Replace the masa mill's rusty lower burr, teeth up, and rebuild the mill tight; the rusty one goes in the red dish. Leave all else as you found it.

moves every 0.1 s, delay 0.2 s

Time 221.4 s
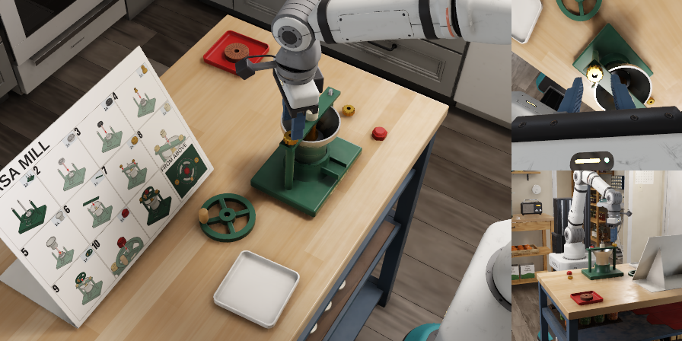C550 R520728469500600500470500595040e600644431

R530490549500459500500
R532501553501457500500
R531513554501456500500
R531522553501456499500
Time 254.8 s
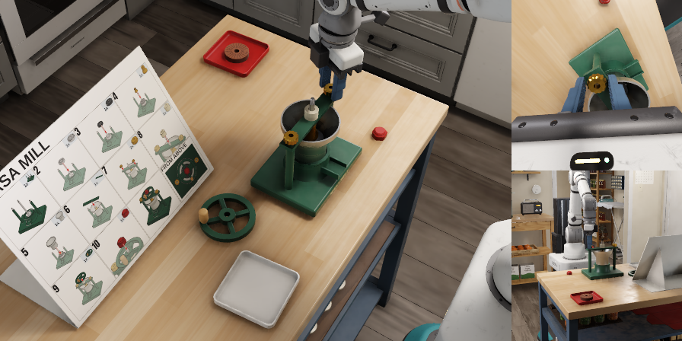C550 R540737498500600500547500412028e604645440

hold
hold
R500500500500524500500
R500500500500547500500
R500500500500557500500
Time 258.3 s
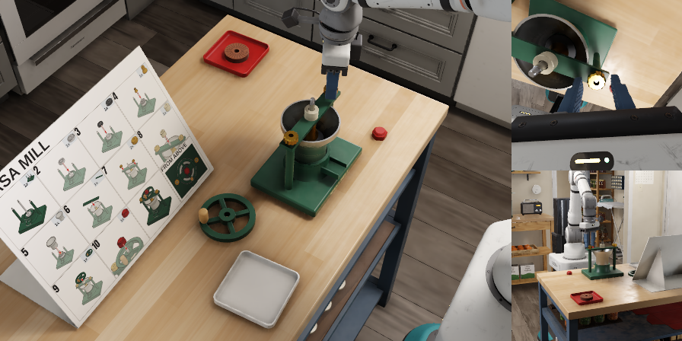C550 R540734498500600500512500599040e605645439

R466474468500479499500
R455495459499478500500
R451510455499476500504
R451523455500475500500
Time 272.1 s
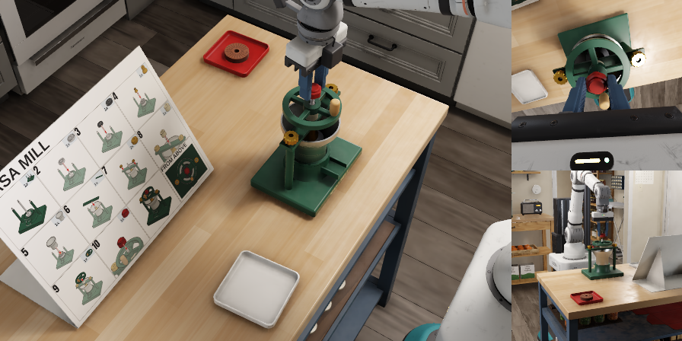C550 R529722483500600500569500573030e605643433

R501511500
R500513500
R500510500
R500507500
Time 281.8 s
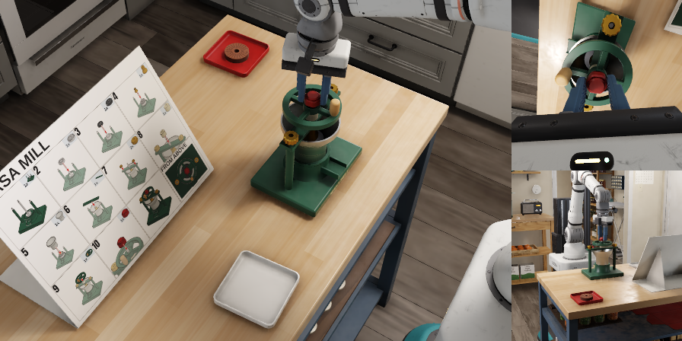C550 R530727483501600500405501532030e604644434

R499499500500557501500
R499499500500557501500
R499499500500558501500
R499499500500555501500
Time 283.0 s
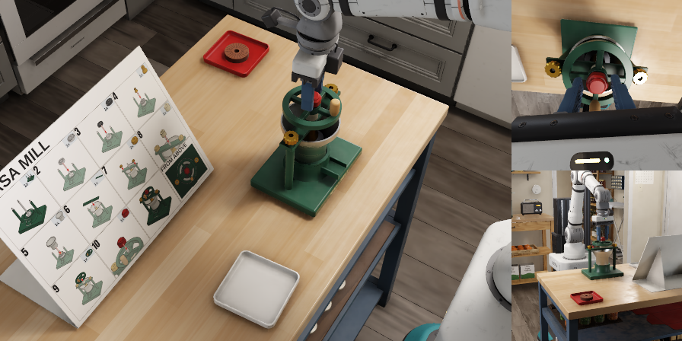C550 R529727483500600500540500592040e604644434

R500500500500444500500
R500500500500442500500
R500500500500441500500
R500500500501441500500
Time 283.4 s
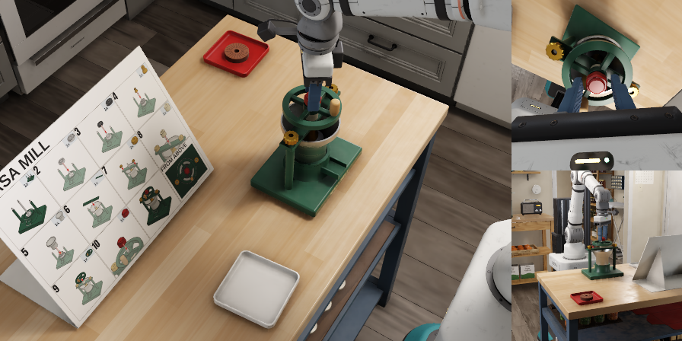C550 R529727483500600500488500599040e604644434

R500500500501442500500
R500500499500442500500
R500499500500442500500
R500500500500441500500
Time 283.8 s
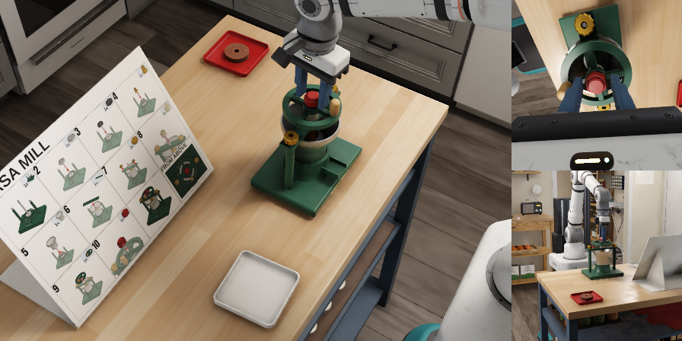C550 R529727483500600501418500558040e604644434

R500500500500441500500
R500500500500442500500
R500499500500442500500
R501499500501441500500
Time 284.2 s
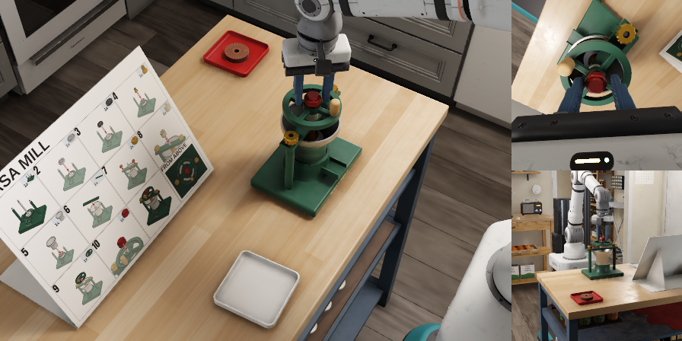C550 R529727483500600500403500478040e604644434

R500500500501441500500
R500500500500442500500
R500500500500442500500
R500500500500442500500
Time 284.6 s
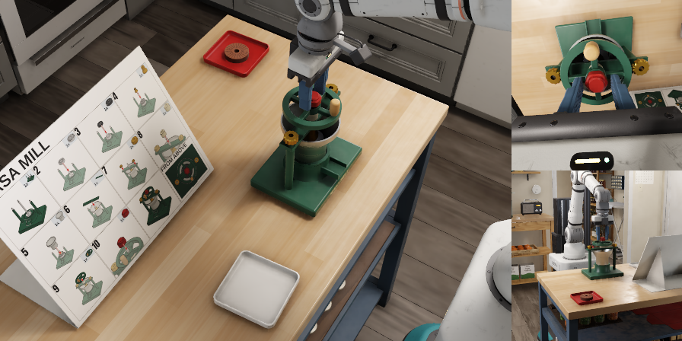C550 R529727483500600500451500413040e604644434

R500500500501441500500
R500500500501441500500
R501500500500441500500
R501499500500442500500
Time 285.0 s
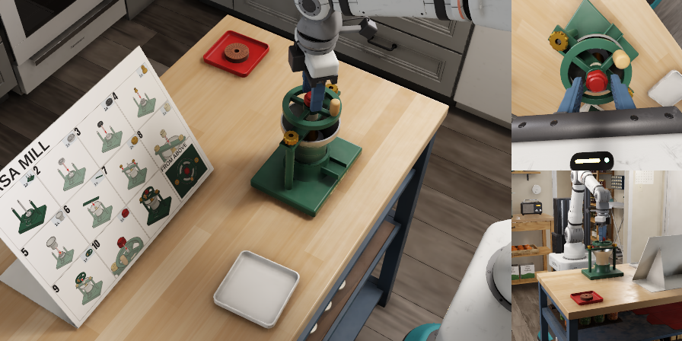C550 R529727483500600500532500405040e604644434

R500500500500442500500
R500500500501445500500
R500500500500465500500
R500500500500486500500
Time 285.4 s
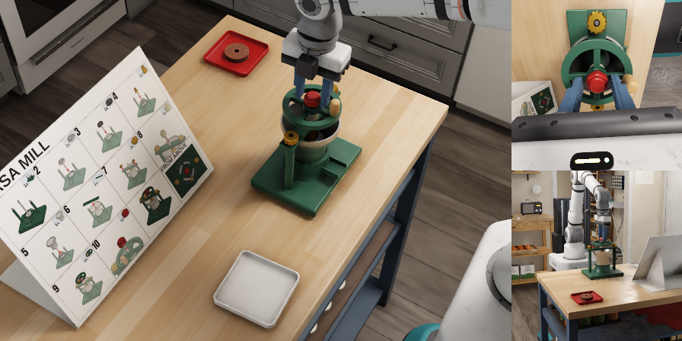C550 R529727483500600500592500460040e604644434

hold
R500500500500500501478
hold
hold
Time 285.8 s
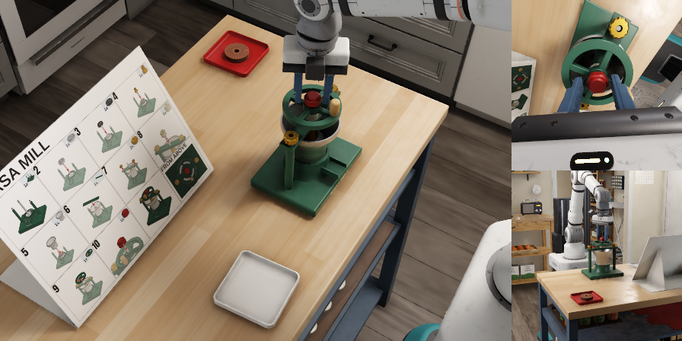C550 R529727483500600500600500491040e604644434

hold
hold
hold
R499499500500523500500
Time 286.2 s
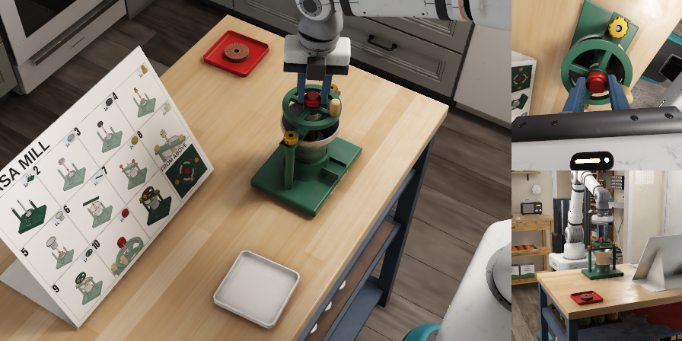C550 R530727483500600500600500491030e604644434

R499499500500546500500
R499499500500557500500
R499499500500557500500
R499499500499558500500
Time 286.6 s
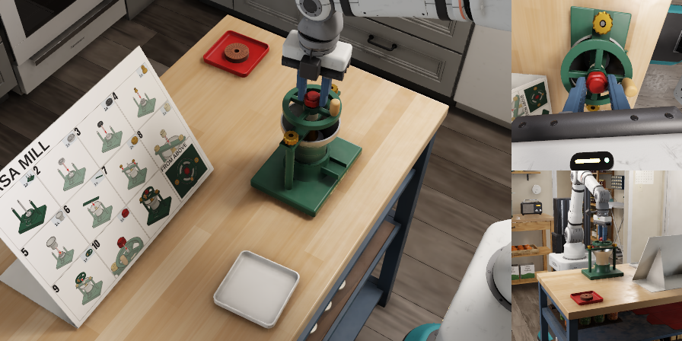C550 R530727483500600500588500452030e604644434

R499499500499558500500
R499499500499558500500
R499499500499558500500
R499499500499558500500
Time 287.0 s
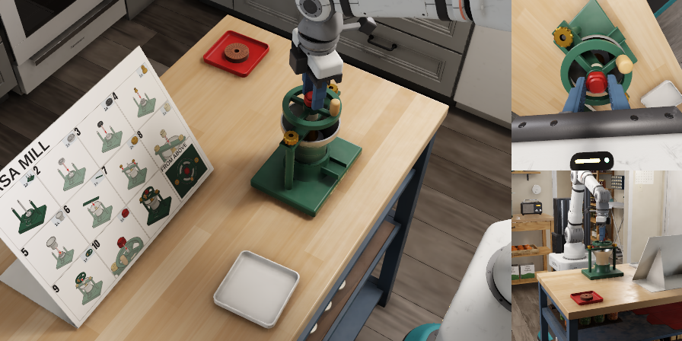C550 R530727483500600501526501403030e604644434

R499499500499558500500
R499499500499558500500
R499499500499558501500
R499499500499558501500
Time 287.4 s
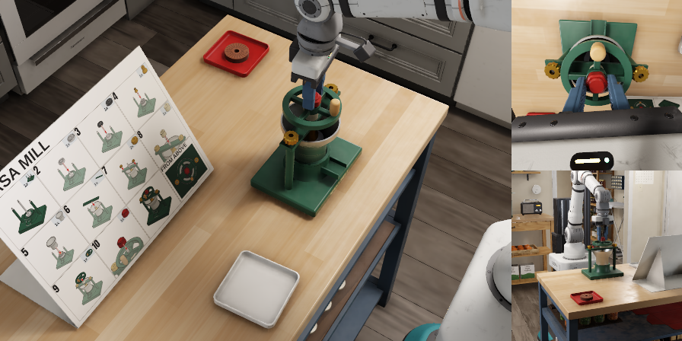C550 R530727483501600501447501415030e604644434

R499499500499558501500
R499499500499558501500
R499499500499558501500
R499499500500557501500
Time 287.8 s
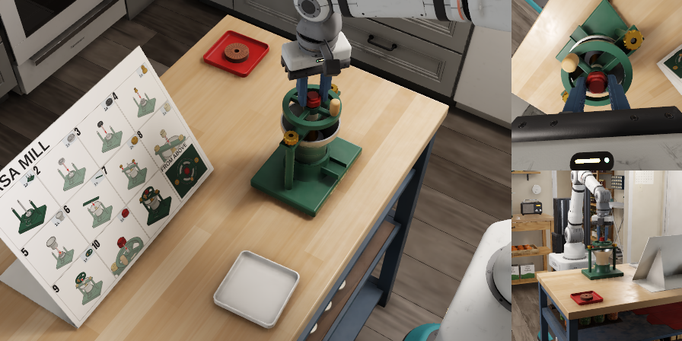C550 R530727483501600501402501482030e604644434

R499499500500557501500
R499499500500557501500
R499499500500558501500
R499499500500558501500
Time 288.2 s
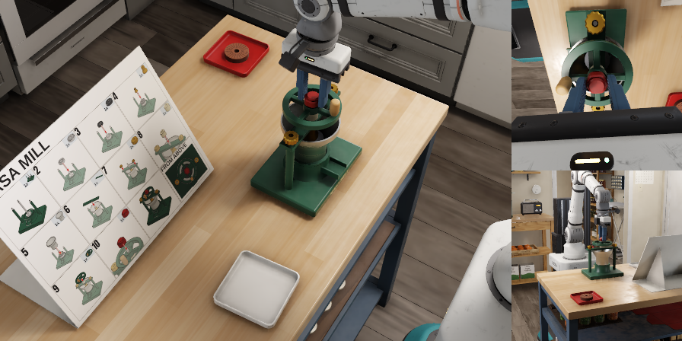C550 R530728483501600500420501560030e603644434

R499499500500557501500
R499499500500557501500
R499499500500555501500
R499499500500541500500
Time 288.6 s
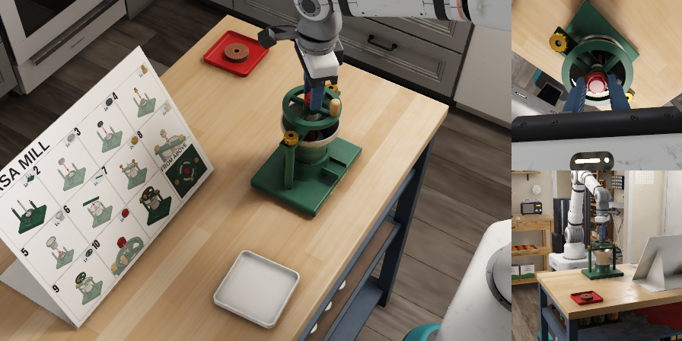C550 R530728483501600500489500599030e603644434

R499499500501524500510
R499499500501510501509
hold
R500500500500500500500
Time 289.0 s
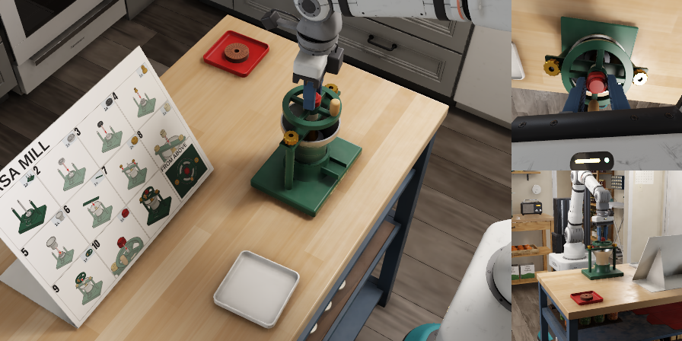C550 R530728483501600500539500592030e604644434

R501500500500496500500
R500500500500477500500
R500500499500455500500
R500500500501444500500
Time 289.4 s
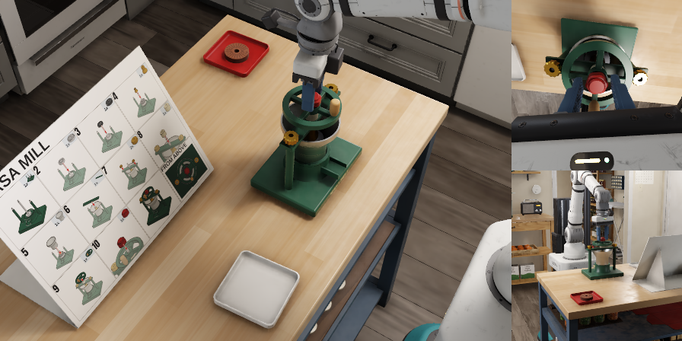C550 R529727483500600500535500594039e604644434

R500500500501442500500
R501499500500441500500
R500500500500441500500
R500500500500442500500
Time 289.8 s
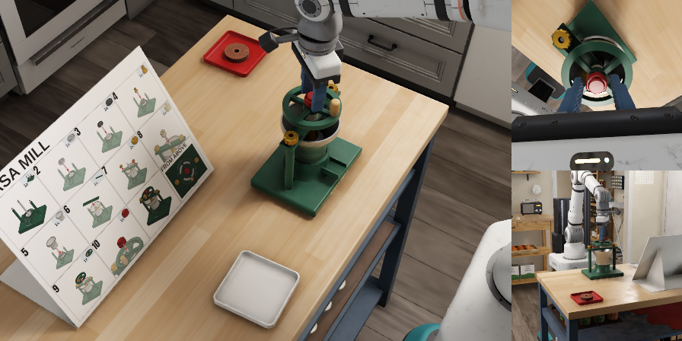C550 R529727483500600500458500591039e604644434

R500500500500442500500
R500500500500441500500
R500500500501441500500
R500500500501442500500
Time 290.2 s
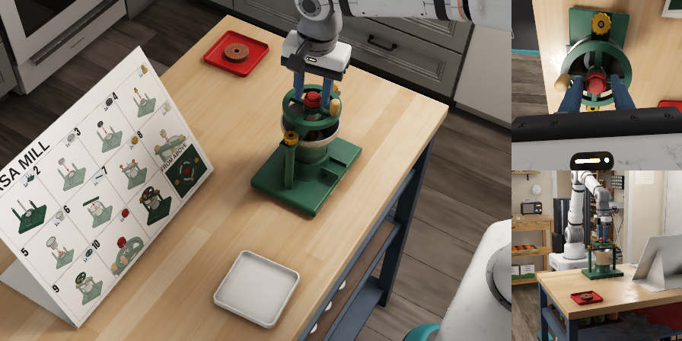C550 R529727483500600500405500530039e604644434

R500499500500442500500
R500500500500441500500
R500500500500441500500
R501500499501442500500
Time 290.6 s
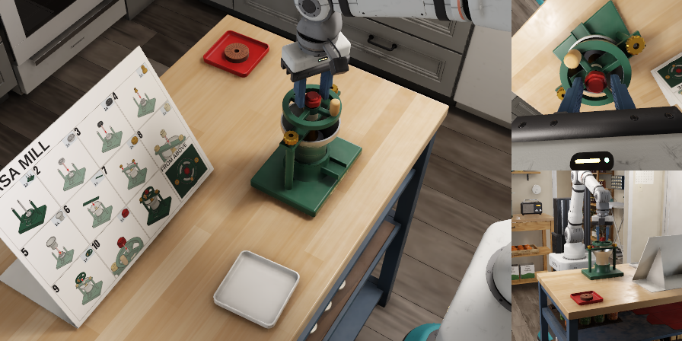C550 R529727483500600500414500449039e604644434

R500499500501442500500
R500500500500441500500
R500500500500441500500
R500500500500442500500
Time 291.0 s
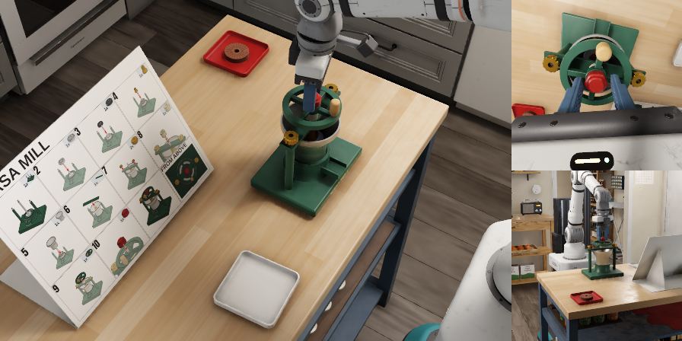C550 R529727483500600500481500402039e604644434

R501499500501442500500
R500500500501442500500
R500500500500441500500
R500500500500441500500
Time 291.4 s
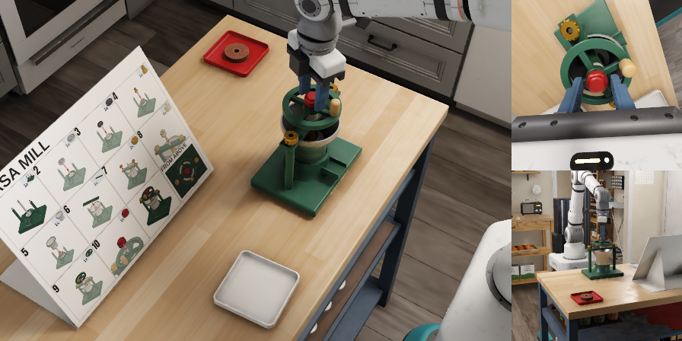C550 R529727483500600500560500420039e604644434

R500500500500445500500
R500500500501465500500
R500499500500486500500
hold
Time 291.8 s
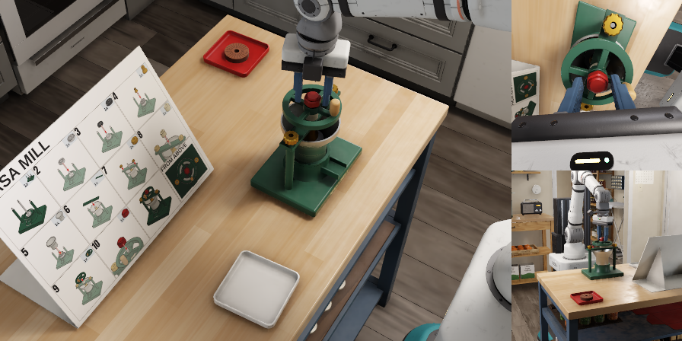C550 R529728483500600500599500486039e604644434

R500500500500500500479
hold
R500500500
hold
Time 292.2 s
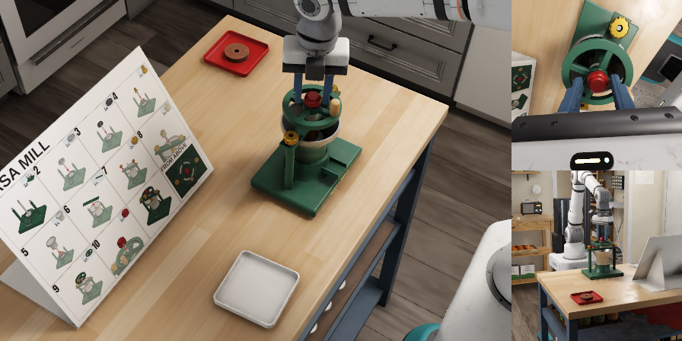C550 R529728483500600500600500492039e604644434

hold
hold
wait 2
R499500500500523501500
R499500500500546501500
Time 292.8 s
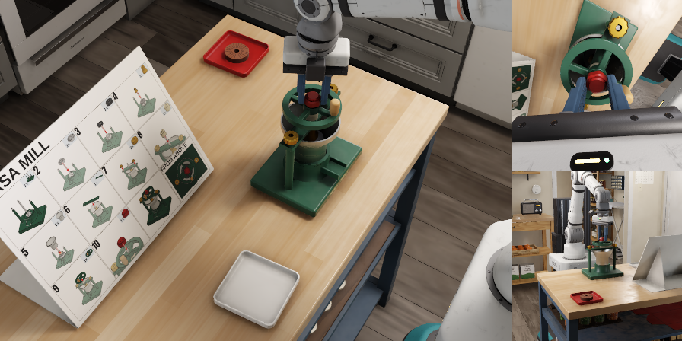C550 R530728483501600500600499491030e604644434

R499500500500557501500
R499500500500557501500
R499500500500557501500
R499500500500558501500
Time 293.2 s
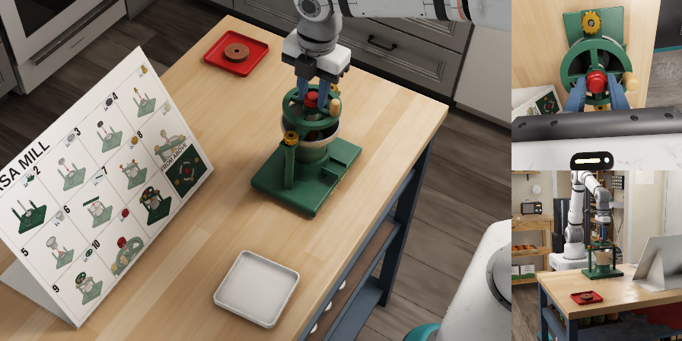C550 R530728483501600500576500435030e604644434

R499500500500558501500
R499500500500557500500
R500500500500557500500
R500500500500557501500
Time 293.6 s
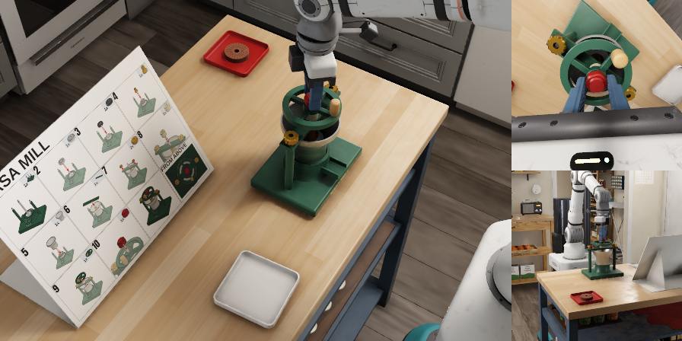C550 R530728483500600500504500400030e604644434

R500500500500558501500
R499500500500558500500
R499500500499557500500
R499500499499557500500
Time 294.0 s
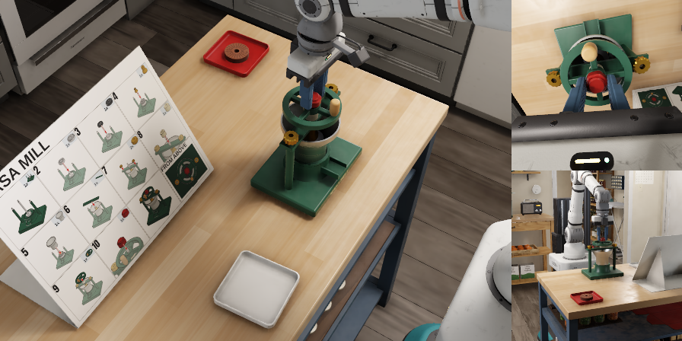C550 R530728483500600500430500429030e604644434

R499500499500557500500
R499500499500557501500
R499500499500557501500
R499500499499558500500
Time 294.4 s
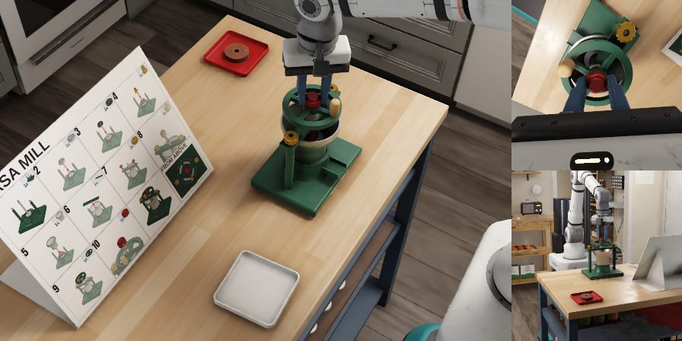C550 R530728483501600500400501502030e604644434

R499500499499558501500
R499500499500557501500
R499500499500557500500
R499500500500557500500
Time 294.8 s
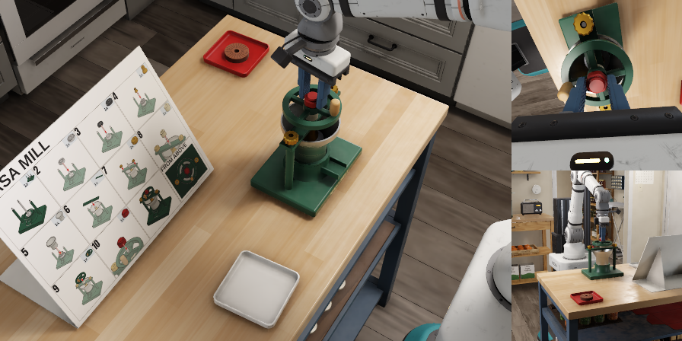C550 R530728483500600500434500575030e604644434

R499500500500558501500
R498500500500555501500
R498500500499540500500
R498500500500524500510
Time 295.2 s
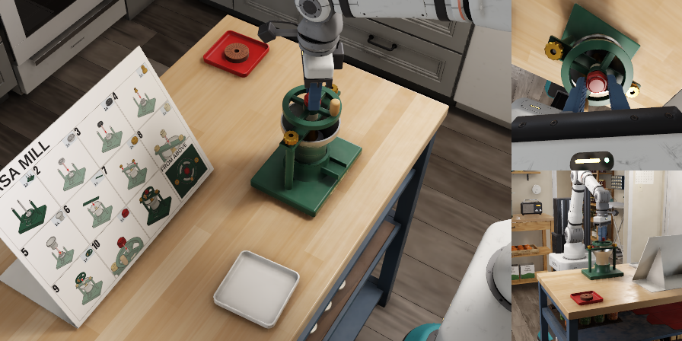C550 R530728483500600500509500600030e604644434

R498499500500511501500
hold
R499500500
R501500500500496500500
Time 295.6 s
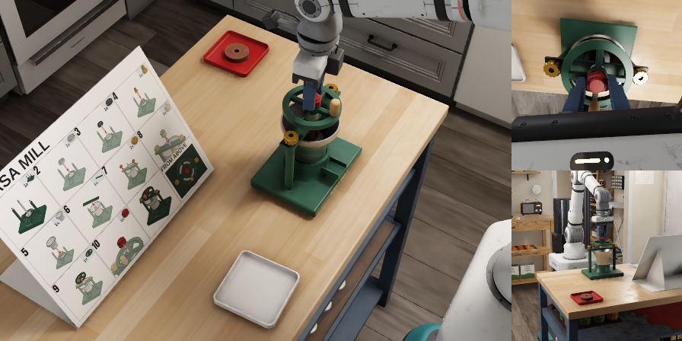C550 R529728483500600500540500592036e604644434

R501500500500476500500
R500500500500455500500
R500500500500444500500
R500500500500442500500
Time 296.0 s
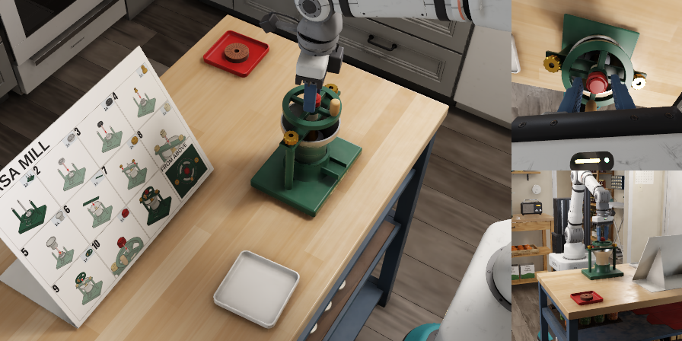C550 R529728483500600500519500598040e604644434

R500499500501442500500
R500500500501441500500
R500500500500441500500
R500500500500442500500
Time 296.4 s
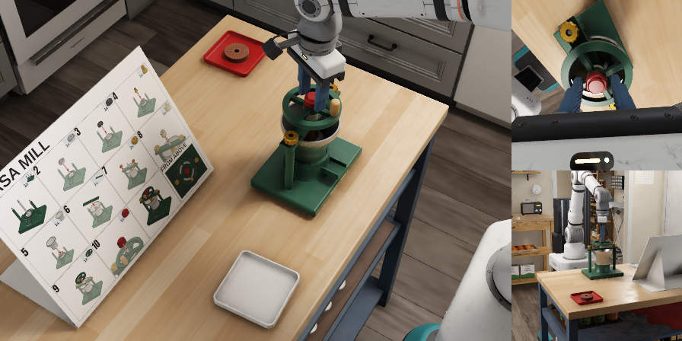C550 R529728483500600500440500580040e604644434

R500499500500442500500
R501499500500441500500
R500500500500441500500
R500501500500442500500
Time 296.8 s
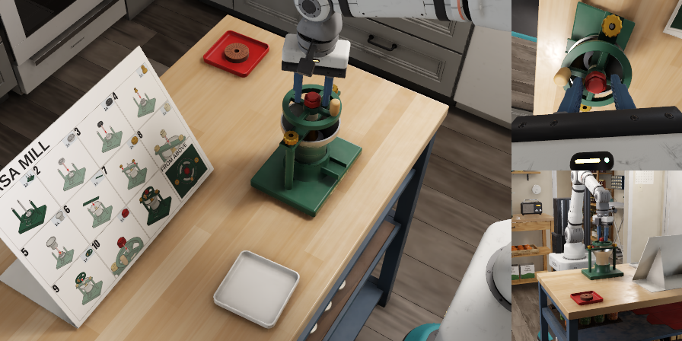C550 R529728483500600500400500509040e604644434

R500500500501442500500
R500500500501441500500
R500499500500441500500
R500500500500442500500
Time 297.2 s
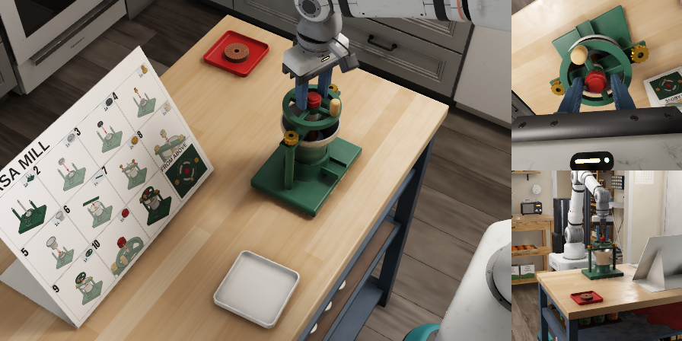C550 R529728483500600500427500432040e604644434

R500500500500442500500
R501500500501441500500
R500500500501441500500
R500500500500442500500
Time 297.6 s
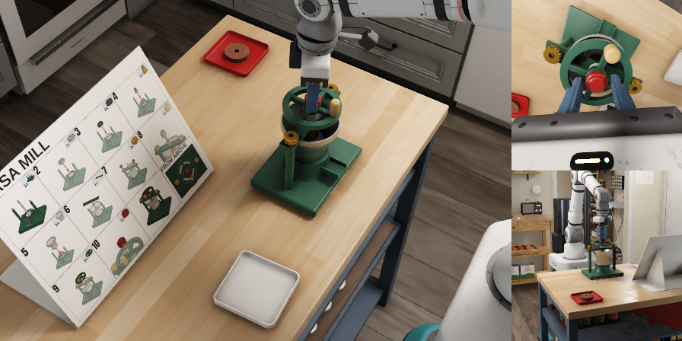C550 R529728483500600500501500400040e604644434

R500499500500442500500
R500499500500445500500
R500500499501465500500
R500500500500486500500
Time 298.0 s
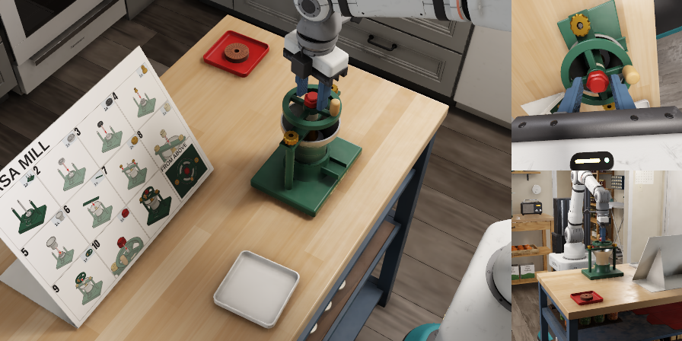C550 R529728483500600500575500434040e604644434

R500500500
R500500500500500500478
R500500500
hold
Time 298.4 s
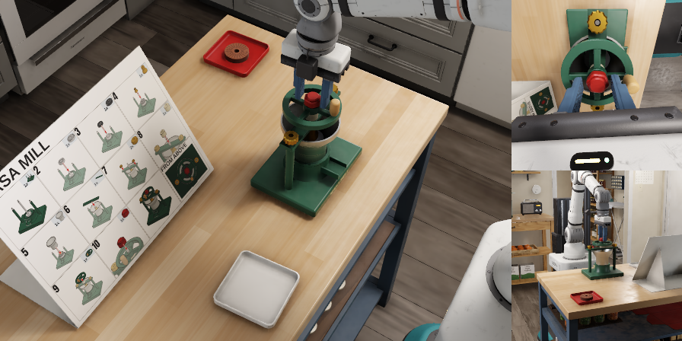C550 R529728483500600500587500452040e603644434

hold
hold
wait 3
R500499501500523501500
R500499501500546500500
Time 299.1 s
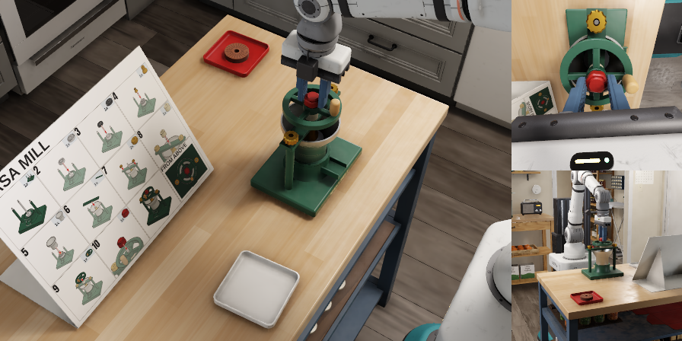C550 R530728482500600500588500452030e604644434

R500499501500558500500
R500499501500558500500
R500499501500558500500
R500499500500558500500
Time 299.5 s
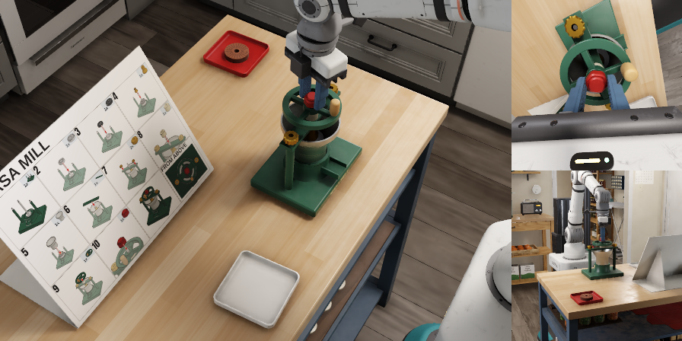C550 R529728483500600500552500415030e604644434

R500499500499558500500
R500499500499557500500
R500499500500557500500
R500499499499558500500
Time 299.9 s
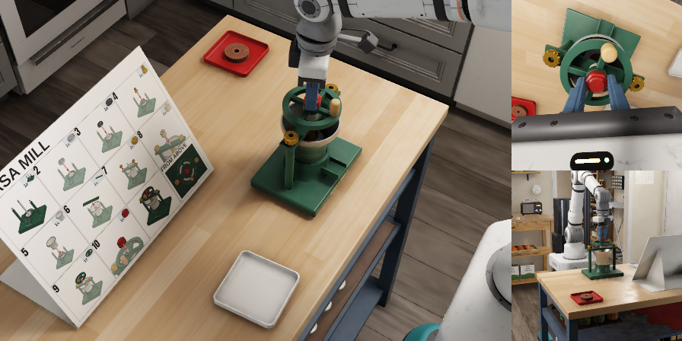C550 R529728483500600500472500404030e604644434

R500499499499558501500
R500499499500558501500
R500499499499558500500
R499499499499558501500
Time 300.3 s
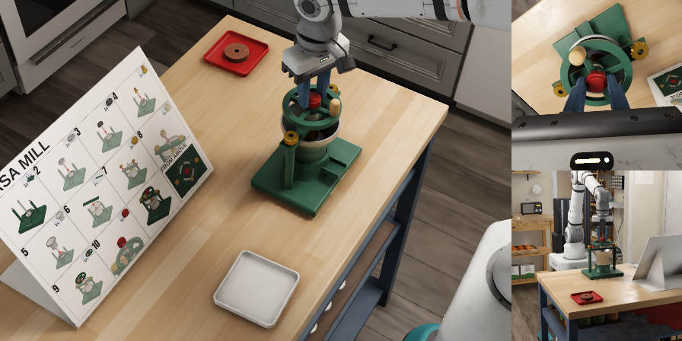C550 R530728483500600500411501455030e604644434

R499499499500557501500
R499499499500557500500
R499499499500558501500
R498499499500558501500
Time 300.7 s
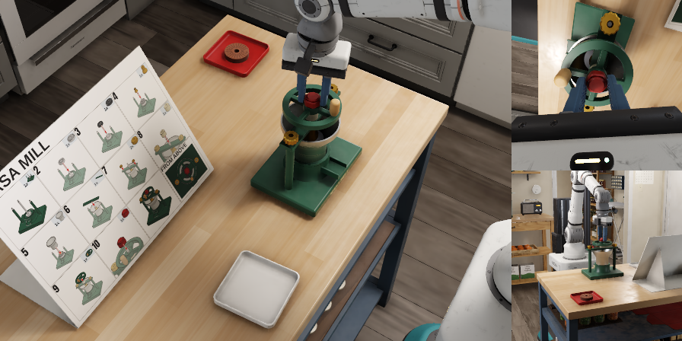C550 R530728483501600500406500535030e604644434

R498499499500558501500
R498499499500558501500
R498499499500558501500
R498499500500554501500
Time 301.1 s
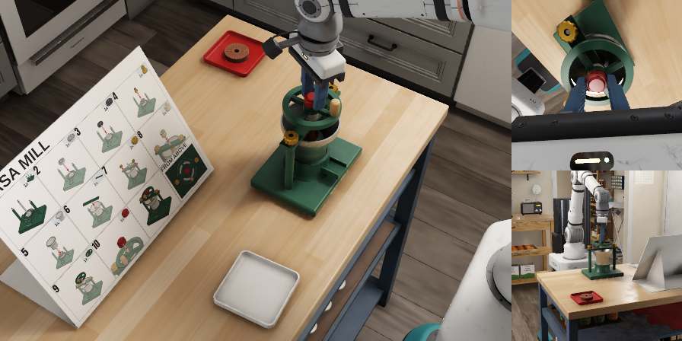C550 R530728483501600500462500593030e604644434

R498499500500536501500
R500499500500516500500
hold
hold
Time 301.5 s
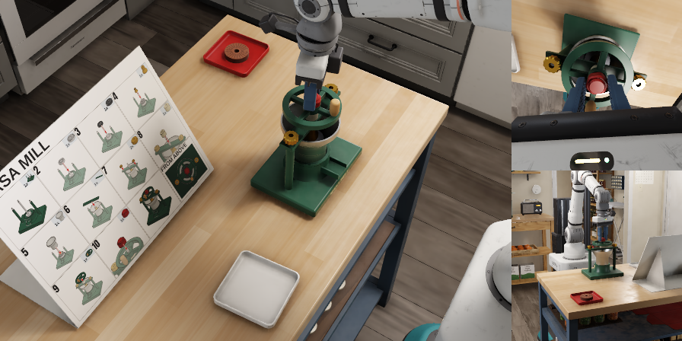C550 R529728483500600500530500595031e604644434

R500500499500501500513
hold
hold
hold
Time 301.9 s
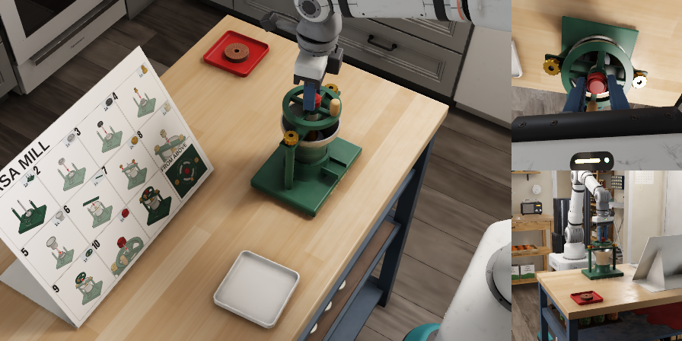C550 R529728483500600500533500595031e604644434

hold
hold
R501494500
R501487500
R500479500
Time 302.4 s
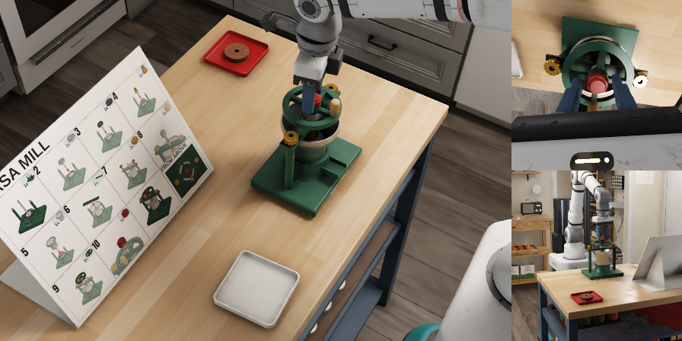C550 R529728483500600500533500594043e604644434

R501473499500497500500
R509463494500488500500
R521456487500477500500
R535457478500469500500
